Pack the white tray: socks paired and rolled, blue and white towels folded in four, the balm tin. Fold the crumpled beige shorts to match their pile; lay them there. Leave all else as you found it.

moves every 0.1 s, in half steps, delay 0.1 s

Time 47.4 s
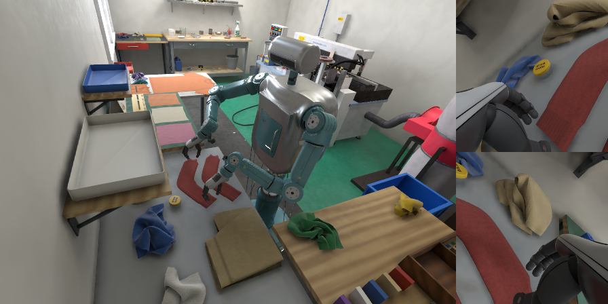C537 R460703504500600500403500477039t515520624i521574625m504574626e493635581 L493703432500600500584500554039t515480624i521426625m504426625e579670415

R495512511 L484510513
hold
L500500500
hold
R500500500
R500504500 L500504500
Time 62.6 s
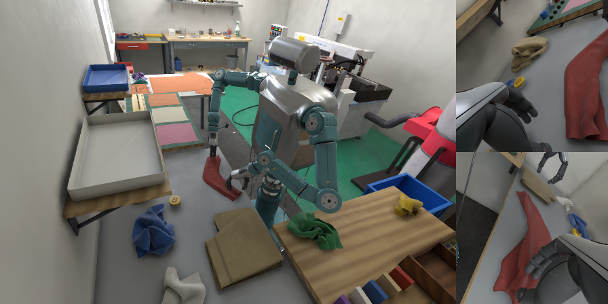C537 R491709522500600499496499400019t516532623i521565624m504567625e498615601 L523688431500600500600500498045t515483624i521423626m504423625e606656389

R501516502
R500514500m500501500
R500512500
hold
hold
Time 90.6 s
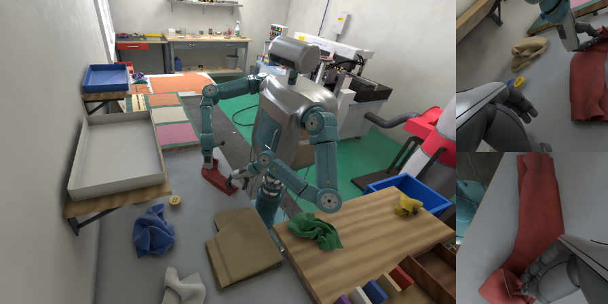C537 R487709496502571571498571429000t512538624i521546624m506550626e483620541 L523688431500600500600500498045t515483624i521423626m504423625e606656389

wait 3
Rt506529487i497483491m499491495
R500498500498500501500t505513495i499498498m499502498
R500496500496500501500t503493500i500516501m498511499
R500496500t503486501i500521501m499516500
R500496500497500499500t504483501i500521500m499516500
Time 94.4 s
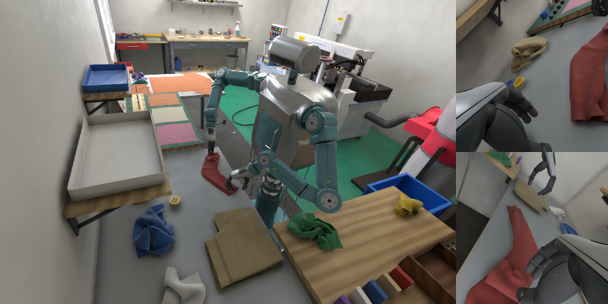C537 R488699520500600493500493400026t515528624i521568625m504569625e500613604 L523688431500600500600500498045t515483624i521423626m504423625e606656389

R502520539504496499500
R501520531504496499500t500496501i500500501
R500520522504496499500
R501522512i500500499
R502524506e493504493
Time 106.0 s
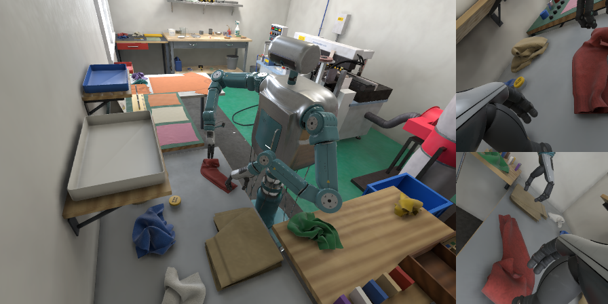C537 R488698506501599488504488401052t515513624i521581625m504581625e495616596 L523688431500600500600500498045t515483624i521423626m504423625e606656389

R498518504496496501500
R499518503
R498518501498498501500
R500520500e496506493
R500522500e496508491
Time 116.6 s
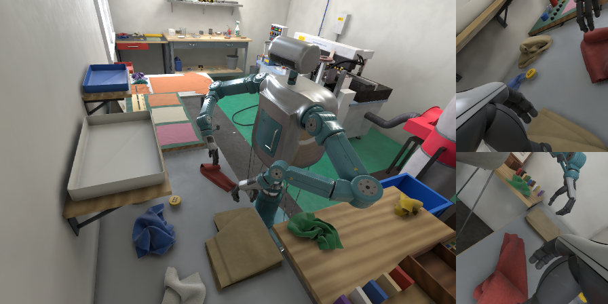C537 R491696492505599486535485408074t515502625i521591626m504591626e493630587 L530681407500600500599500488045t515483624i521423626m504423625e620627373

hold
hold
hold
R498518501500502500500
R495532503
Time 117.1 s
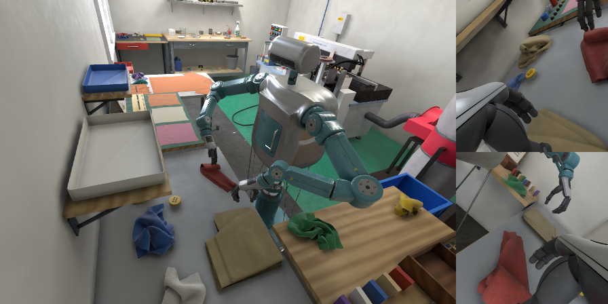C537 R490697493506598483533482407074t515502625i521591626m504591626e494631587 L530681407500600500599500488045t515483624i521423626m504423625e620627373

R493536504497504499500
R494532502497504499500
R496528501
R498524501500502500500
R500522500e499506496
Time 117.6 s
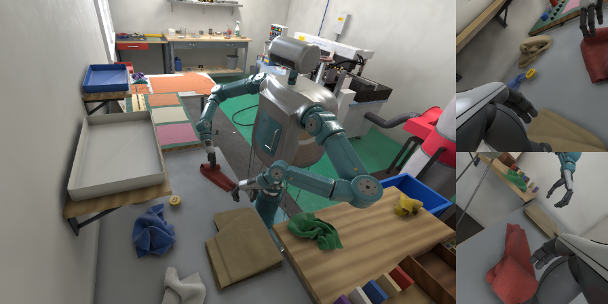C537 R489706494506598482531481407074t515502625i521591626m504591626e496635586 L530681407500600500599500488045t515483624i521423626m504423625e620627373

R500520500e498504494
R499516498
R500512500
R500508500
hold
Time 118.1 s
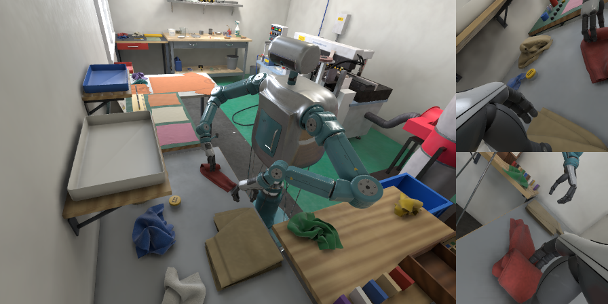C537 R489710494506598482530481407074t515502625i521591626m504591626e496637585 L530681407500600500599500488045t515483624i521423626m504423625e620627373

R500500500
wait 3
Rt500504500i500496500m500495500
R501500497501500502500t500510500i500490500m500489500
R501498497504500502500t500510500i500489500m500489500
R501498494t500508500i500497500m500495500
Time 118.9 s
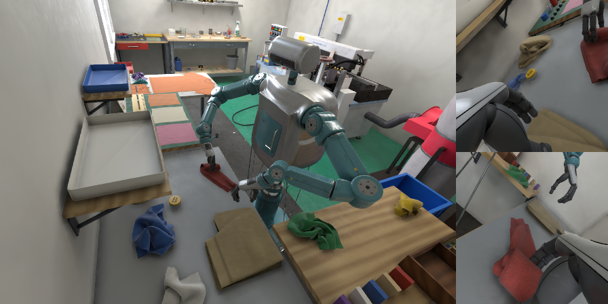C537 R489710494505598483530482406061t515508625i521584626m504584626e496636585 L530681407500600500599500488045t515483624i521423626m504423625e620627373

R501500494503500501500t500502500i500497500m500497500
R501500497503500501500t500502500
R502498496507498503500t501509499i500492499m500496499
R501498494511498502500t501521497i500485498m500492498
R503498493512498504500t502523495i500484497m500490498
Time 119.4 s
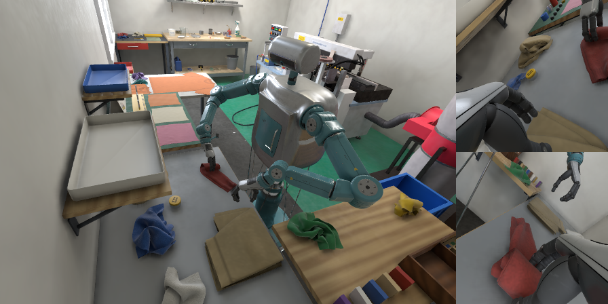C537 R489710493504599487531487406044t515518624i521576625m504578625e494635582 L530681407500600500599500488045t515483624i521423626m504423625e620627373

R501498494512496504500t501513497i500490498m500491499
R503498493512496504500t500502500i500496500m500494500
R502498492512496504500t499496502i500500501
R505496489519492507500t499496502m500498501
R507494488527490511500t499497501m500498501
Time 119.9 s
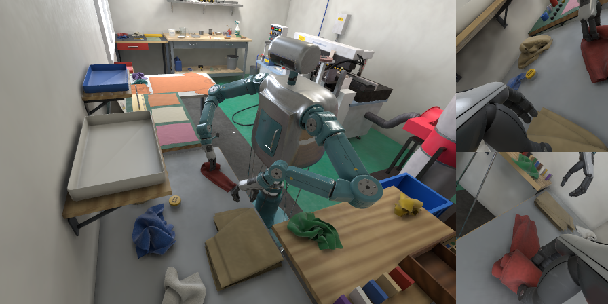C537 R489709491501600497534497406020t516531623i521565624m504567624e491633578 L530681407500600500599500488045t515483624i521423626m504423625e620627373

R504492485530488513500
R506492484530488513500t500499500e477476436
R506492484530488513500t500499500i500500501e479476432
R507494486530488513500t500498501
R509494485529488515500
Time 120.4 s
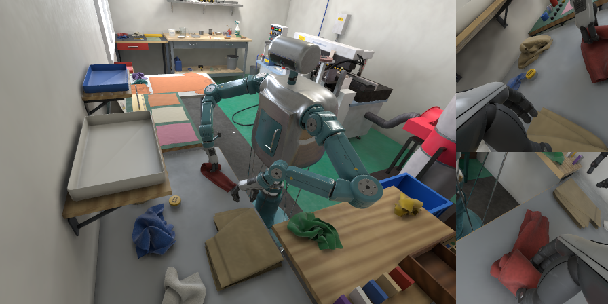C537 R490707489488597523542526413023t515527624i521566625m504565625e485627563 L530681407500600500599500488045t515483624i521423626m504423625e620627373

R507494486524486515500m500499500
R508494487523486516500t500501500
R509496489523486516500i500499500
R509496489523486516500m500499500
R511496488524486515500
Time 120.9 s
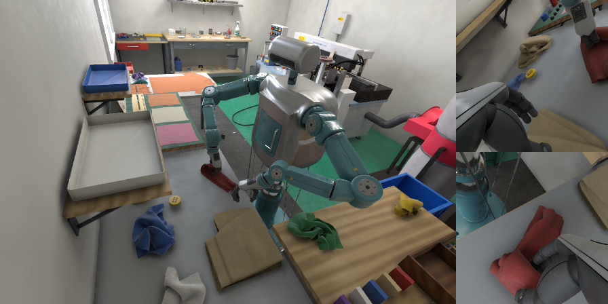C537 R492706486469585543547553429024t515526624i521565625m504565625e484624544 L530681407500600500599500488045t515483624i521423626m504423625e620627373

R511498488524486515500
R509500489523486516500
R509500489519486514500
R511500491516486513500
R509500492513486513500
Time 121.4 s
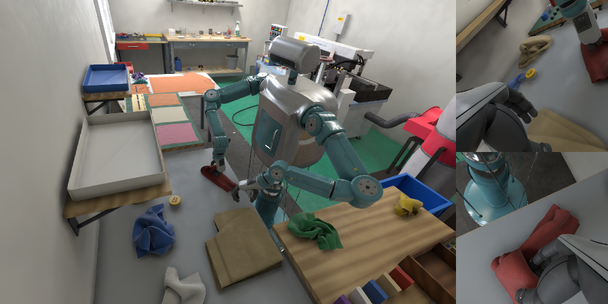C537 R494705483452569554546572448023t515526624i521565625m504564625e488623529 L530681407500600500599500488045t515483624i521423626m504423625e620627373

R510502493513488513500
R507500496508492509500
hold
R500500500
hold
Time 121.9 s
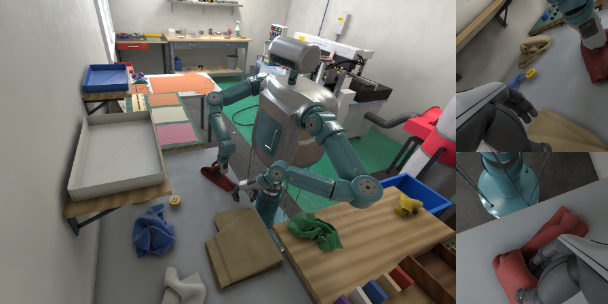C537 R495704482443561555544579457023t515526624i521565625m504564625e490623524 L530681407500600500599500488045t515483624i521423626m504423625e620627373

hold
hold
R502508499498498497500
R503512498496496493500
R502510499
hold
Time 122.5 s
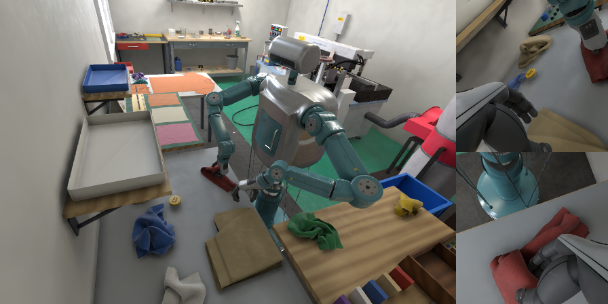C537 R496706482444564553547577456023t515526624i521565625m504564625e489624525 L530681407500600500599500488045t515483624i521423626m504423625e620627373

hold
hold
hold
R502496499491500489500t500499500i500501500m500501500e489490519
R505494497481500479500t500494500i500507500m500508501
R506494494477500477500t500488500i500514500m500515500
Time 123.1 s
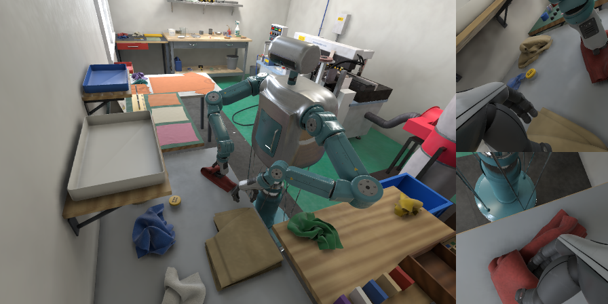C537 R496706481449571548552570451027t515524624i521567625m504566625e488623529 L530681407500600500599500488045t515483624i521423626m504423625e620627373

R509498492477500477500t500488500i500514500m500515500
R512498490477500477500
R513498487477500477500
R513496487477500477500
R513496487480500477500
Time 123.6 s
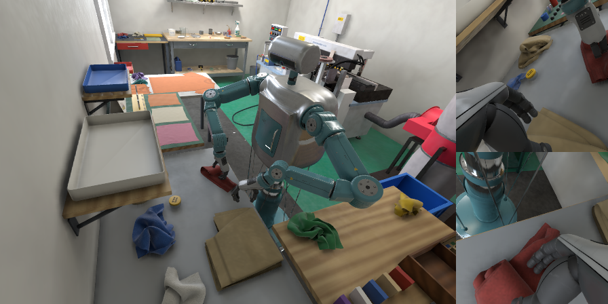C537 R500706478466589531565546439053t515513624i521581625m504581625e485626540 L530681407500600500599500488045t515483624i521423626m504423625e620627373

R514496486481500479500
R516498485480500480500
R516496485480500480500
R517496486481500479500
R514496486482500481500
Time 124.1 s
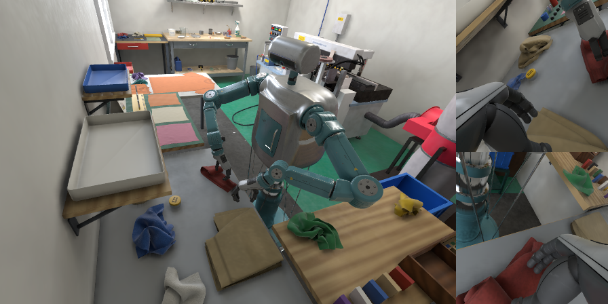C537 R505705473484598514571521433053t515513624i521581625m504581625e486630547 L530681407500600500599500488045t515483624i521423626m504423625e620627373

R516498487483500482500
R514498486486500486500
R514500486487500487500
R514500486490500488500
R514502488492500491500e503506498
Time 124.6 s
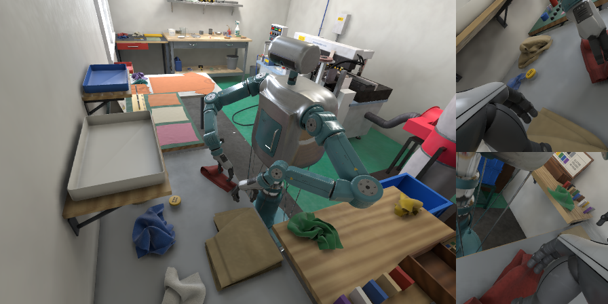C537 R510705469498600502573502432053t515513624i521581625m504581625e488635550 L530681407500600500599500488045t515483624i521423626m504423625e620627373

R514504488e503502493
R512504490
R507502493
hold
hold
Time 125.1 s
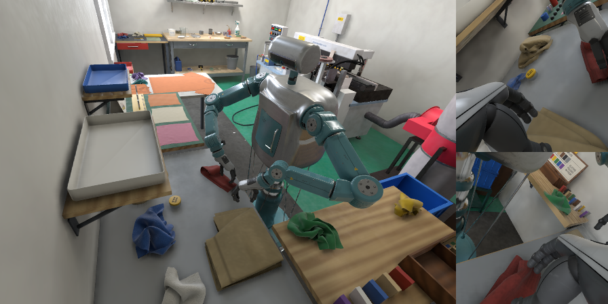C537 R512705467500600500573500432053t515513624i521581625m504581625e488636548 L530681407500600500599500488045t515483624i521423626m504423625e620627373

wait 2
R497480502500502500500t500495500i500505500m500505500
R493462507t500489500i500511500m500510500
R489458509500502500500t500485500i500515500m500515500
R489464512t500486500i500513500m500513500
R483470518498506497500
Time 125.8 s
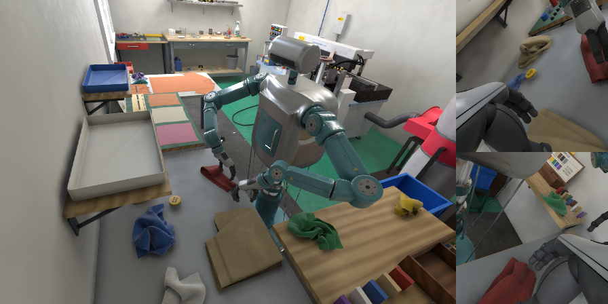C537 R510698468500600500572500431079t515500625i521594626m504594626e486632552 L530681407500600500599500488045t515483624i521423626m504423625e620627373

R479476523494508494500
R474480529493510493500
R469484533493510493500
R470488534494510494500
R472492533494508494500
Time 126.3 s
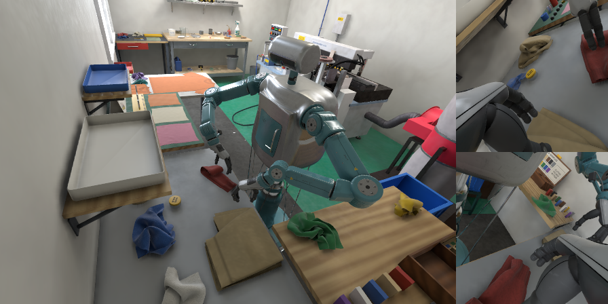C537 R504693475504600494566493425090t515494625i521599626m504599625e487631564 L530681407500600500599500488045t515483624i521423626m504423625e620627373

R473496532493508493500e506496542
R475502531493510493500
R475506528494510494500
R477508527494510494500
R480510528492508496500
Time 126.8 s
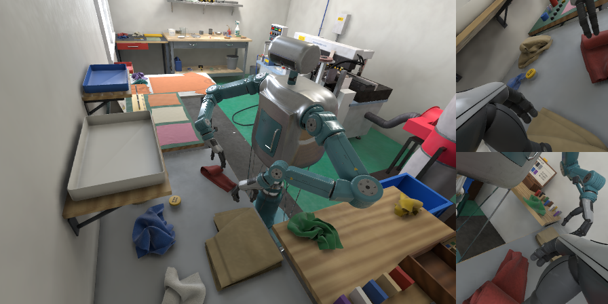C537 R497692483509599487559484421090t515494625i521599626m504599625e489631575 L530681407500600500599500488045t515483624i521423626m504423625e620627373

R482512527492508496500
R488508515495506496500
R496504505
hold
hold
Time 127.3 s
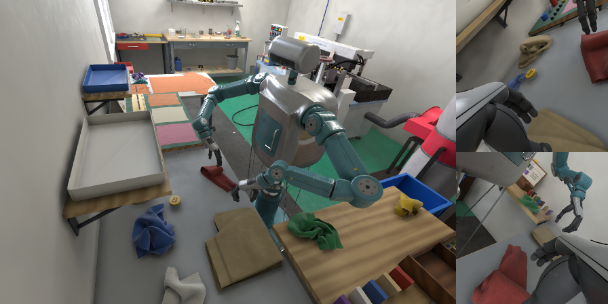C537 R494694487512598482554479419090t515494625i521599626m504599625e491633579 L530681407500600500599500488045t515483624i521423626m504423625e620627373

R489506512499502498500t500502500i500498500m500497500
R477510523497506499500t500508500i500492500m500492500
R472512526496508498500t500511500i500489500m500488500
R475512524496506498500t500510500i500489500m500488500
R478514522496506498500t500510500i500489500m500488500
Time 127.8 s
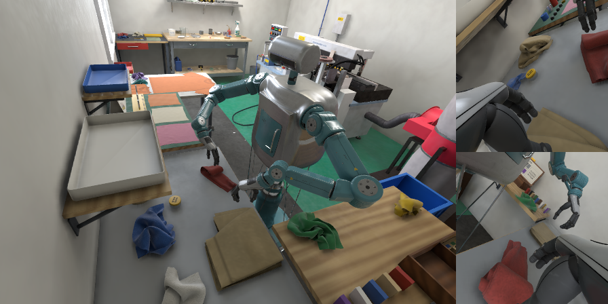C537 R490696491512597480551476417071t515503625i521590626m504589625e494634582 L530681407500600500599500488045t515483624i521423626m504423625e620627373

R482512517496508498500t500510500i500489500m500488500
R487512513496508498500t500509500i500491500m500495500
R491512508496508498500t500508500m500496500
R497512502497506499500t500501499m500498499
R502510499497504499500t501511498i500490498m500493499
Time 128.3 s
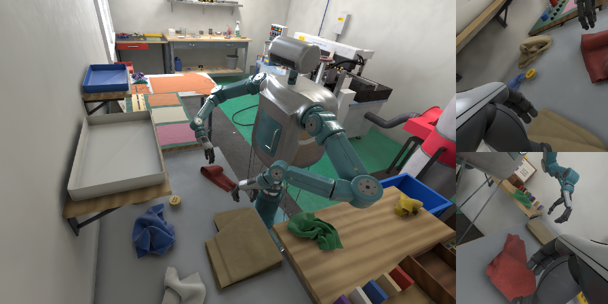C537 R486700495513596476544472415045t515516625i521576626m504577625e496636585 L530681407500600500599500488045t515483624i521423626m504423625e620627373

R505510497497504499500t500502500i500499500m500499500
R504510495499504498500t500508499i500496499m500498500
R504510495499504498500t499497501i500505501m500502501
R506512494497506499500
R504512495497506499500m500502500
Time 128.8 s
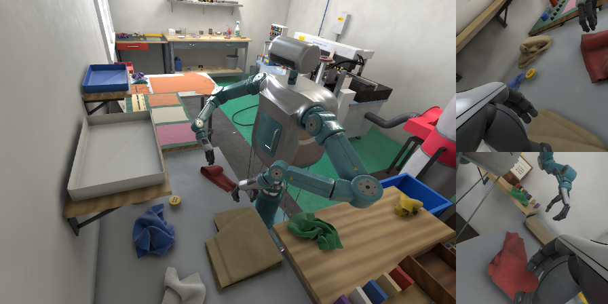C537 R487702494513596474541471414035t515522624i521572625m504574625e497638585 L530681407500600500599500488045t515483624i521423626m504423625e620627373

R503512498497504499500i500501500
R502514499e501502497
R500516500
R500516500
R500520500
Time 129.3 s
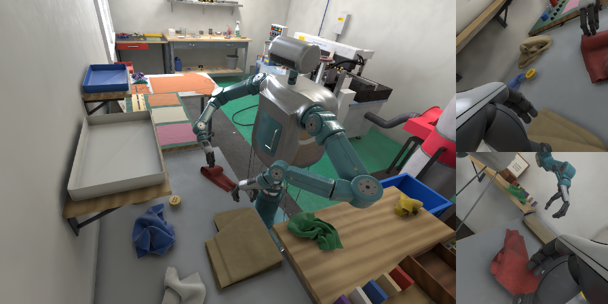C537 R487706493512595471539469413042t515518625i521575626m504576625e498640584 L530681407500600500599500488045t515483624i521423626m504423625e620627373

R500522500
R500520500
R500512500
hold
hold
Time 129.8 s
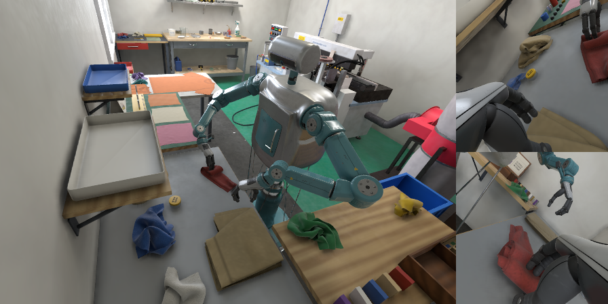C537 R487710493512595471539469413042t515518625i521575626m504576625e499642583 L530681407500600500599500488045t515483624i521423626m504423625e620627373

Rt500502500i500499500
R502502499t500506500i500494500m500495500
R502502496t500506500
R501500494503500501500t500506500i500494500m500495500
R501498494504500502500t500505500i500494500m500495500
R503496493507500503500t500505500i500494500m500495500
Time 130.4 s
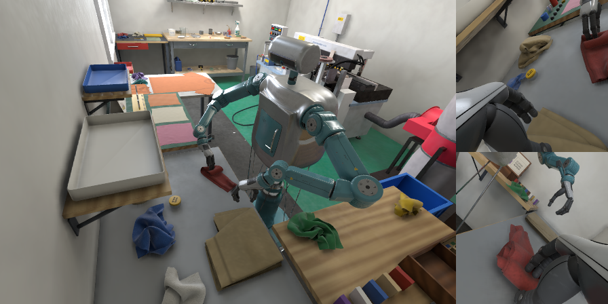C537 R488710492512595473539470413029t515525625i521569626m504570625e498642582 L530681407500600500599500488045t515483624i521423626m504423625e620627373

R504494492512500504500t500505500i500494500m500495500
R503494491516500506500t500505500i500494500m500495500
R503494491517500508500t500505499i500493499m500495500
R502494492518500509500t500506499i500493499m500495500
R503494491520500508500t500505500i500494500m500495500
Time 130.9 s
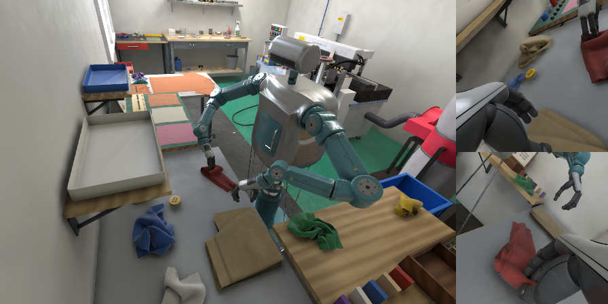C537 R489709490507599485540483410014t515532624i521560625m504562625e493636579 L530681407500600500599500488045t515483624i521423626m504423625e620627373

R503496491520500508500i500495500m500495500e473470474
R504498492521500510500t500504500i500494500m500495500e476472471
R503496493520500508500t500506499i500493499m500494499e481478472
R503496493519500507500t500507500i500492499m500494500
R502498496514500507500t500503499i500492498m500494500
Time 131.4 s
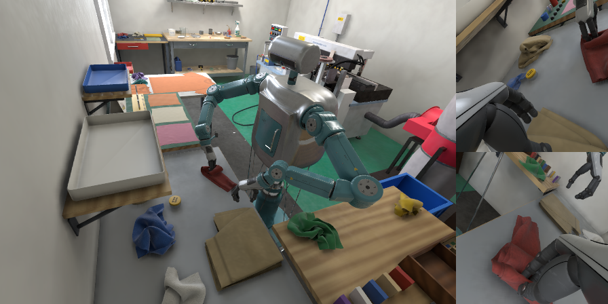C537 R489708489499600501541502409006t515534625i522555627m504556626e489631573 L530680407500600500599500488045t515483624i521423626m504423625e620627373

R501500497511500505500i499497499m500494500
Rm500492499
Rt501520494i498490496m501495496
Rt503532489i498482492m501492494
Rt504541482i497476488m501489492
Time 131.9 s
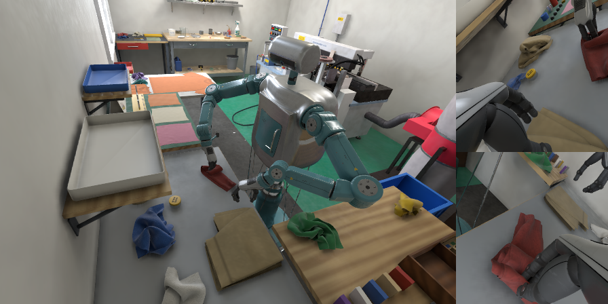C537 R489708489496599509540510409003t515534626i521552626m504552626e487629570 L530681407500600500599500488045t515483624i521423626m504423625e620627373

Rt504539482m501488493
hold
hold
hold
hold
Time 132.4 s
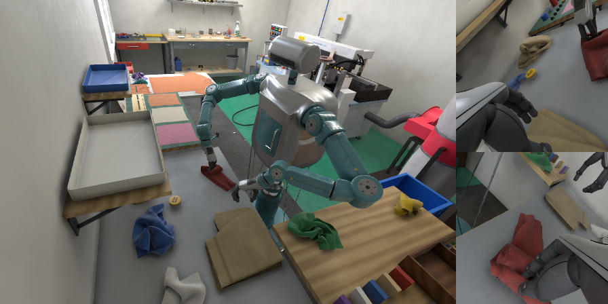C537 R489708489496599509540510409002t515535626i522552626m502553626e487629570 L530681407500600500599500488045t515483624i521423626m504423625e620627373

R502488496509496503500
R507476493517492508500
R509472489521490510500
R508476490522490512500
R508478487522490512500
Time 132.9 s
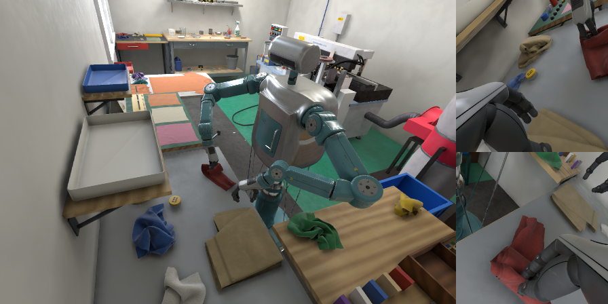C537 R490703488488597523545526414002t515535626i522552626m502552626e484625563 L530681407500600500599500488045t515483624i521423626m504423625e620627373

R512480485520490513500
R514480486520490513500
R515482483523490513500
R517486482523488513500
R518490481522488512500e501480432
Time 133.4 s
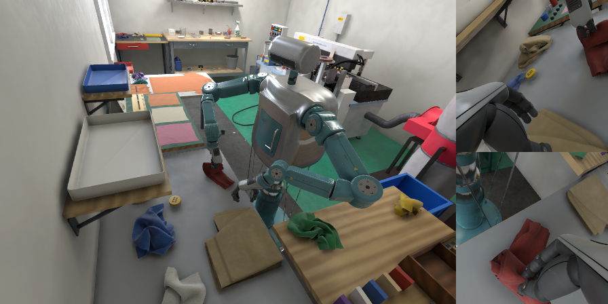C537 R494698484474588539548547426002t516535626i522552626m502552625e483620548 L530681407500600500599500488045t515483624i521423626m504423625e620627373

R520492480520490513500
R520496480520490516500
R522498478520488516500
R523498477520488516500
R524500475520490516500
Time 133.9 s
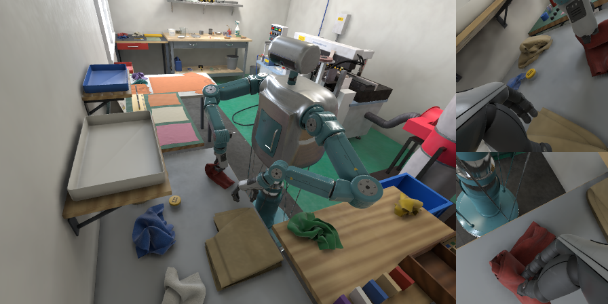C537 R499696479458575551547566442002t516535626i522551626m502552625e486617530 L530681407500600500599500488045t515483624i521423626m504423625e620627373

R522502476520490516500
R522504478515490512500
R521506481509490511500e524516460
R521512481508490509500e527528468
R521514481508490509500e529536471
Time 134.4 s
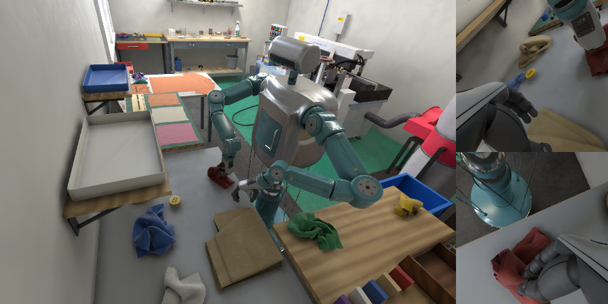C537 R504697473445562556543578455002t516535626i522551626m502552625e493621516 L530680407500600500599500488045t515483624i521423626m504423625e620627373

R521516481508490509500e531534470
R519518482508490509500e531528470
R516520485507492507500e528526474
R514520486503494505500e526526481
R516522487502496503500e526530488
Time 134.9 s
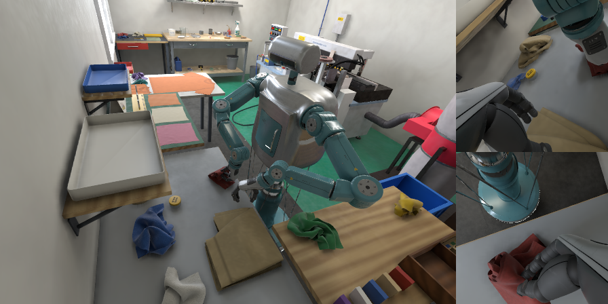C537 R508702469437555555541584464001t516535626i522551626m502551625e501629509 L530681407500600500599500488045t515483624i521423626m504423625e620627373

R514522488502496503500e525532491
R507516493501496502500e516524495
hold
R500500500
hold
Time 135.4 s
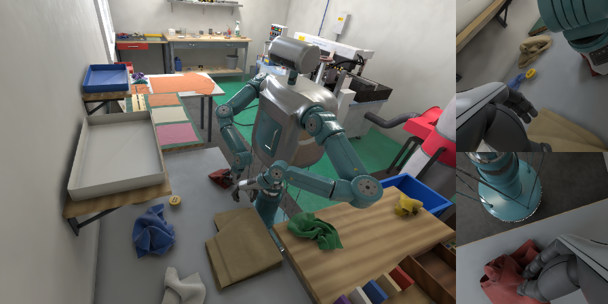C537 R510705467435553555541585466001t516535626i522551626m502551625e504633508 L530681407500600500599500488045t515483624i521423626m504423625e620627373

hold
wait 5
R505504497499500498500
R507510493497500495500e504516507
R509512492494500492500e505522511
R508512494494500492500e503518512
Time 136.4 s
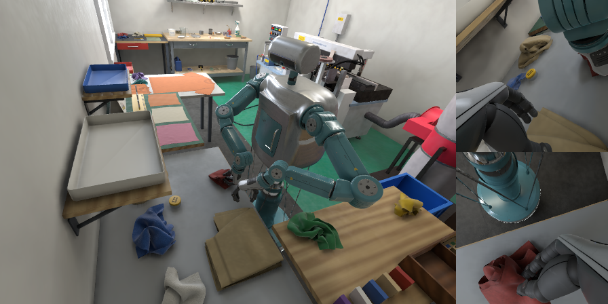C537 R511706466437556554543583464002t516535626i522551626m502551625e505636509 L530681407500600500599500488045t515483624i521423626m504423625e620627373

Re502510506
hold
hold
hold
R502500499t503535484i497480490m502491495
R503500498497500499500t501520492i498492496m502499498e503510505
